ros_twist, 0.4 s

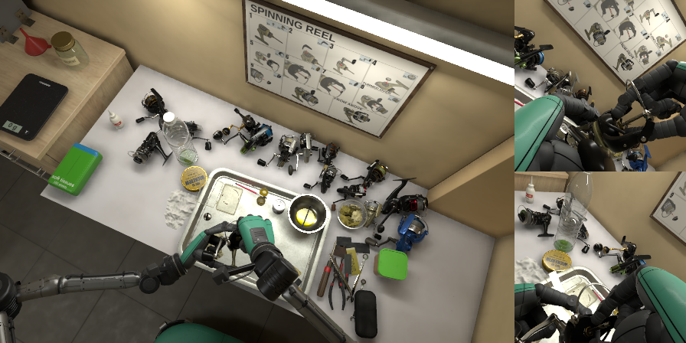R 525 10 213, -5 26 -96, 88 46 8, 5, tips 8 32 124, 17 60 126, 7 44 67, -10 41 60, -21 40 54. L 496 17 172, 20 -98 -5, -98 -20 -1, 81, tips 15 3 125, 23 -93 126, 5 -94 125, -10 -43 55, -22 -42 51. Base. Camera 399 -78 1039, 34 12 -93, 35 -94 0

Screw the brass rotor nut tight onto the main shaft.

right_twist: {linear: {x: -0.001, y: -0.003, z: 0.014}, angular: {x: 0.00, y: -0.02, z: 0.03}}
right_gripper: {position: 0.000}
right_thumb: {thumb_x: 0.000, thumb_y: 0.000, thumb_z: 0.000}
right_index: {index_x: 0.000, index_y: 0.000, index_z: 0.000}
right_middle: {middle_x: 0.000, middle_y: 0.000, middle_z: 0.000}
right_ring: {ring_x: 0.000, ring_y: 0.000, ring_z: 0.000}
right_little: {little_x: 0.000, little_y: 0.000, little_z: 0.000}
left_twist: {linear: {x: 0.000, y: 0.000, z: 0.000}, angular: {x: 0.00, y: 0.00, z: 0.00}}
left_gripper: {position: 0.066}
left_thumb: {thumb_x: 0.000, thumb_y: 0.000, thumb_z: 0.000}
left_index: {index_x: 0.000, index_y: 0.000, index_z: 0.000}
left_middle: {middle_x: 0.000, middle_y: 0.000, middle_z: 0.000}
left_ring: {ring_x: 0.000, ring_y: 0.000, ring_z: 0.000}
left_little: {little_x: 0.000, little_y: 0.000, little_z: 0.000}
cmd_vel: {linear: {x: 0.000, y: 0.000}, angular: {z: 0.000}}
